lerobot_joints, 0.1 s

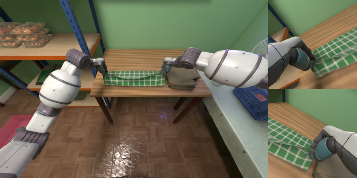R joints 101 59 -86 110 47 -53 63, 763 -224 892, 6 15 -99, 100 6 7, 0, tips 21 46 153, 29 63 155, 5 56 152. L joints 54 34 -20 112 33 -82 30, 754 220 894, 6 -13 -99, -100 5 -7, 0, tips 20 -53 152, 31 -64 155, 3 -60 154. Torso joints 438. Base. Head 0 52. Camera 211 0 1386, 62 0 -78, 0 -100 0
{"right_j1.pos": 100.6, "right_j2.pos": 59.3, "right_j3.pos": -86.4, "right_j4.pos": 110.3, "right_j5.pos": 47.1, "right_j6.pos": -52.5, "right_j7.pos": 63.1, "right_grip.pos": 0, "right_thumb_x.pos": 21.2, "right_thumb_y.pos": 46.5, "right_thumb_z.pos": 153.1, "right_index_x.pos": 29.4, "right_index_y.pos": 63.1, "right_index_z.pos": 155.0, "right_middle_x.pos": 4.7, "right_middle_y.pos": 55.7, "right_middle_z.pos": 152.0, "left_j1.pos": 54.5, "left_j2.pos": 34.3, "left_j3.pos": -20.0, "left_j4.pos": 112.0, "left_j5.pos": 32.9, "left_j6.pos": -81.6, "left_j7.pos": 29.8, "left_grip.pos": 0, "left_thumb_x.pos": 19.9, "left_thumb_y.pos": -53.3, "left_thumb_z.pos": 152.5, "left_index_x.pos": 31.5, "left_index_y.pos": -64.3, "left_index_z.pos": 155.3, "left_middle_x.pos": 3.3, "left_middle_y.pos": -60.5, "left_middle_z.pos": 154.2, "t1.pos": 437.7, "forward.pos": 0.0, "left.pos": 0.0, "turn_left.pos": 0.0, "pan.pos": 0.1, "tilt.pos": 51.5}

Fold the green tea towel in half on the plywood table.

{"right_j1.pos": 102.7, "right_j2.pos": 55.9, "right_j3.pos": -86.6, "right_j4.pos": 104.5, "right_j5.pos": 56.1, "right_j6.pos": -55.7, "right_j7.pos": 57.5, "right_grip.pos": 0, "right_thumb_x.pos": 25.5, "right_thumb_y.pos": 82.3, "right_thumb_z.pos": 136.1, "right_index_x.pos": 28.5, "right_index_y.pos": 37.0, "right_index_z.pos": 142.1, "right_middle_x.pos": 6.6, "right_middle_y.pos": 48.2, "right_middle_z.pos": 147.2, "left_j1.pos": 59.3, "left_j2.pos": 32.7, "left_j3.pos": -21.8, "left_j4.pos": 106.3, "left_j5.pos": 35.3, "left_j6.pos": -86.6, "left_j7.pos": 28.9, "left_grip.pos": 0, "left_thumb_x.pos": 25.9, "left_thumb_y.pos": -87.9, "left_thumb_z.pos": 135.3, "left_index_x.pos": 27.8, "left_index_y.pos": -38.3, "left_index_z.pos": 142.5, "left_middle_x.pos": 7.0, "left_middle_y.pos": -48.9, "left_middle_z.pos": 147.4, "t1.pos": 437.7, "forward.pos": 0.0, "left.pos": 0.0, "turn_left.pos": 0.0, "pan.pos": 0.0, "tilt.pos": 51.5}
